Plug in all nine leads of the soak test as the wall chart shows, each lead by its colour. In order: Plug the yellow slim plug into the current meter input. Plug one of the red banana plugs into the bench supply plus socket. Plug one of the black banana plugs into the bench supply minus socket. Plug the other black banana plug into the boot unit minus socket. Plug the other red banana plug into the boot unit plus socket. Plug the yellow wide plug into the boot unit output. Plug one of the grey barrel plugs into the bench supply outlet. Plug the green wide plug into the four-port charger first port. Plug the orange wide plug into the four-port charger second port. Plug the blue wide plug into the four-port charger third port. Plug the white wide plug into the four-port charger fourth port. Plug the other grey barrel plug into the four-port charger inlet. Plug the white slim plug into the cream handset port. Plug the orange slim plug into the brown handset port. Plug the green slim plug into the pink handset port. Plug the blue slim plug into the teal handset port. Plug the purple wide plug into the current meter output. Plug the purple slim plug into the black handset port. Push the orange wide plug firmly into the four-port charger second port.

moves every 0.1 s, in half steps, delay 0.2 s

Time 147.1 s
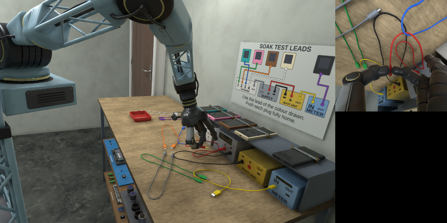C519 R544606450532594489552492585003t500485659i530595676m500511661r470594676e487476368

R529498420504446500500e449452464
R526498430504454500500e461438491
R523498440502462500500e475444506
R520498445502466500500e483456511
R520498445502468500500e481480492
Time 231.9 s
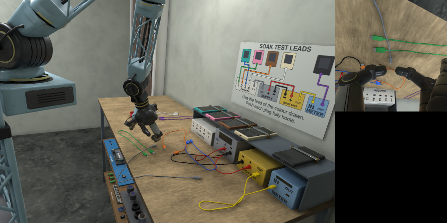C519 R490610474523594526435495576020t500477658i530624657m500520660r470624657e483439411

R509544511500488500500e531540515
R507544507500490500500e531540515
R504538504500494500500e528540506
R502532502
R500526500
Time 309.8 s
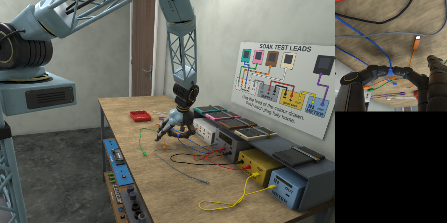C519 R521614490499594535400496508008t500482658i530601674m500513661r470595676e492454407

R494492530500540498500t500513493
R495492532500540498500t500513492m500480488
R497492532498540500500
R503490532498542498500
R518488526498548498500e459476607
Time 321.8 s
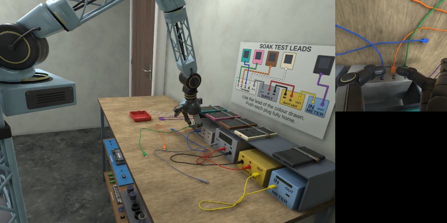C519 R539608517516595525456484589023t500476658i530624657m500523660r470622660e480442463

R455494589498516496500e446494596
R455498587496518496500e440498599
R455498585496518496500e434500599
R457496583496518496500e430504597
R459496583498520496500e426508594
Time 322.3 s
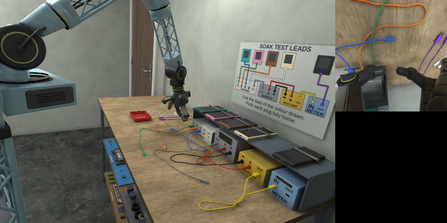C519 R528606538521595521468487594023t500476658i530624657m500522660r470622659e469441483

R457498585496520496500e426512590
R453498588496520496500e427516584
R452498592496522494500e423520582
R452496594496522494500e419526582
R450496596496522496500e417530580
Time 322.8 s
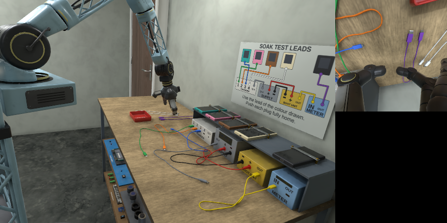C519 R515605562528595514486490599023t500476658i530624657m500522660r470622659e447444510

R450496598496520496500
R450498598496518496500
R454498599496516496500
R462498595496512498500
R506508579498508498500
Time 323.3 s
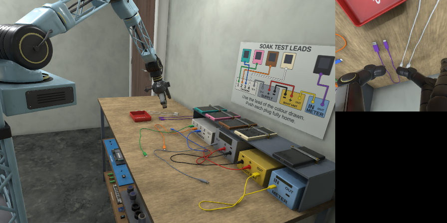C519 R502605587533594505505493600023t500476658i530624657m500522660r470622659e428453527

R555518559500506498500
R584524531
R581520515
R564514505
R548510504
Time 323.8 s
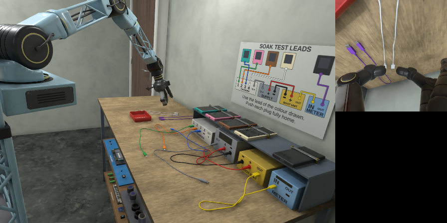C519 R509607603534594500512495599023t500476658i530624657m500522660r470622659e432466533

R528508502
R514502501
hold
hold
hold
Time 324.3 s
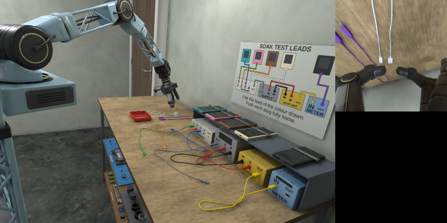C519 R519610604534594501511495599023t500476658i530624657m500522660r470622659e439473532

hold
hold
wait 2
R506518498
R512536499498498500500
R514546499498496500500
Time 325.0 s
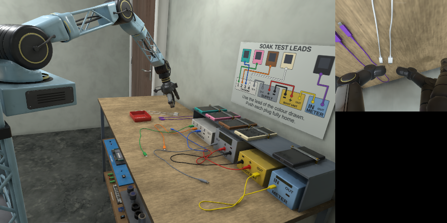C519 R520610604534594502511494599023t500476658i530624657m500522660r470622659e439473532

R510542501
R504538498
R504534500
R502526500
R500518498
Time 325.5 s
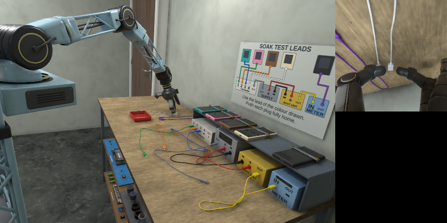C519 R522622604534594501509495599023t500476658i530624657m500522660r470622659e442483534

R500512498
R500512498
Rt500498502
Rt500498503
Rt500497503
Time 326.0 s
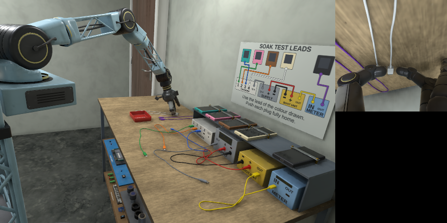C519 R522623604535594501509496599021t500477656i530624657m500522660r470622659e443484534

Rt500497504
Rt500496504
hold
hold
Rt500495504
hold
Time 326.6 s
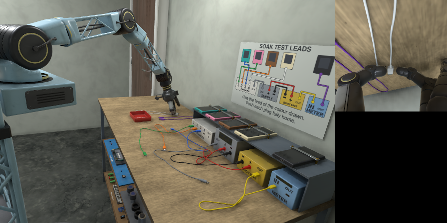C519 R522623604535594501509496599022t500477657i530624657m500522660r470622659e443485534

hold
R496508498502498500500t500501502m500496500r500503497
R492504495t500503501m500495500
R492504495502498500500t500504501m500495500
Rt500503501m500495500r500503497
Rt500503500m500495500
Rt500503500m500495500
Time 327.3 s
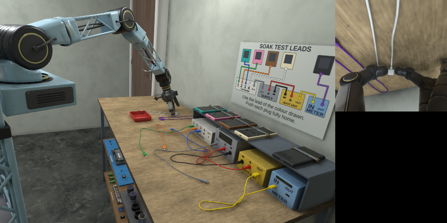C519 R521623604535594502508495600012t500481658i530624657m500517660r470621660e442483534

Rt500504500m500495500
Rt500499500m500499499
Rt500501499i500498502m500496497r500502498
Rt500503497i500493506m500493495r500498501
Ri500493506m500492496r500494504
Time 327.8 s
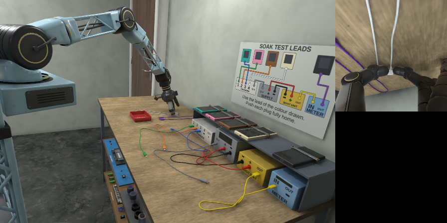C519 R521623604534594502508495600008t500482658i530624657m500514661r470621661e442483534

R500500500t500505498i500492506m500491496r500494505
R496496500i500492506r500496503
R492492501i500492506m500492496r500498501
R486486501t500505497i500492506
R484480501i500492505
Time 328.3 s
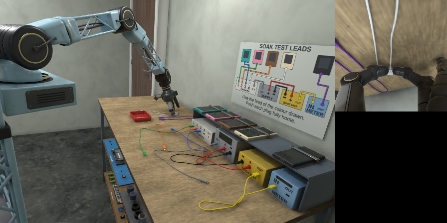C519 R520623604534594503508494600008t500482658i530615664m500513660r470608670e442482534

R486474501i500492505r500502498
R490474501i500492505
R496482500i500492505
R498494500i500492504
R500500500
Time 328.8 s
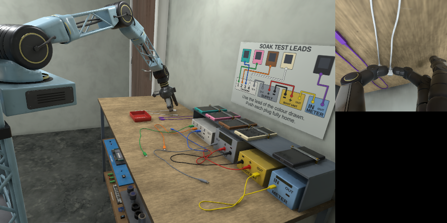C519 R517617604535594502508495600008t500482658i530604672m500513660r470602674e439477534

Ri500496502
R498498500t500507496m500490495r500507496
R482492497t500510494i500501500m500485491r500508495
R465484491t500512493i500499500m500482489r500506496
R443470483t500513492m500481488
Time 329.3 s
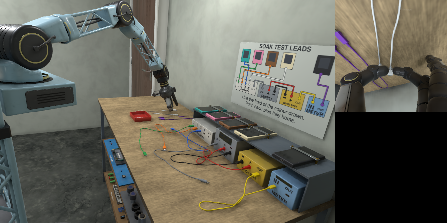C519 R517617604534594502508495600008t500482658i530597676m500513660r470604673e439477534

R432460470i500498501m500481489
R444452449498498500500
R464450427498496500500r500503498
R499456414500494500500
R524464408500492502500
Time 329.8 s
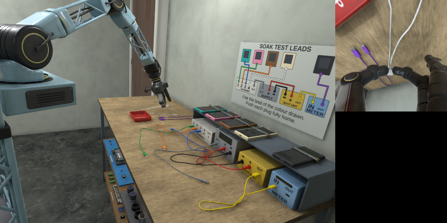C519 R503608596535594503507495600008t500482659i530596676m500513660r470605673e429462532

R538472405498488502500
R540478403498486500500
R534484400500486500500
R528488398500484502500
R525492396500482502500
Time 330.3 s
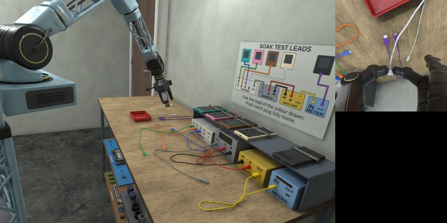C519 R510599569535593507495494600008t500482659i530595676m500513661r470605672e435443517

R521494395500482500500
R512498397500482500500
R510502397500482500500
R513504395502482500500
R515504395502482502500
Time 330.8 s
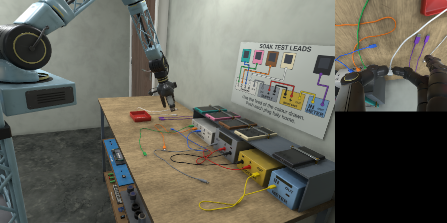C519 R515598545533593513480494598008t500482659i530595676m500513661r470605672e443434504

R519506395500482502500
R524510398500482500500
R530516402502484500500
R536518405502486502500
R547522410502488502500
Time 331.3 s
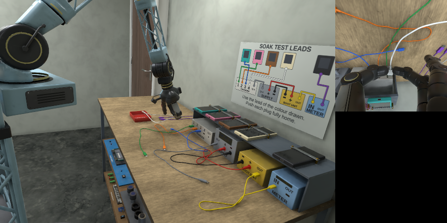C519 R520600518531593519464493593008t500482659i530595676m500513661r470605672e455430486

R553528416500490500500
R558536432500492500500
R562540449502494500500
R560540475
R554536502
